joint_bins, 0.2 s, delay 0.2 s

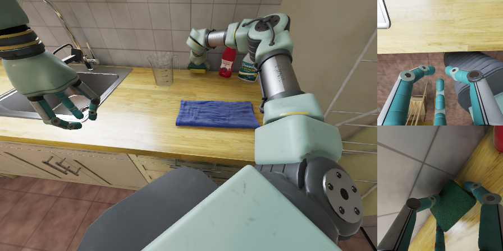R joints -63 137 45 66 -126 62 58, 711 -537 59, 56 -49 -67, -50 44 -74, 71, tips 0 -8 146, 53 30 148, -53 30 148. L joints 120 20 -89 98 -102 119 -63, 428 50 150, 0 0 -100, -21 -98 0, 24, tips 0 20 146, 17 -10 147, -17 -10 147. Torso joints 249. Camera 92 -46 373, 55 -37 -75, -56 -83 0

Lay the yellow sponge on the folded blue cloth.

133 127 126 136 126 132 131 122 128 128 128 128 128 128 128 128 128 128 128 128 128 128 128 128 44 128 128 128 128 128 128 128 128 128 128
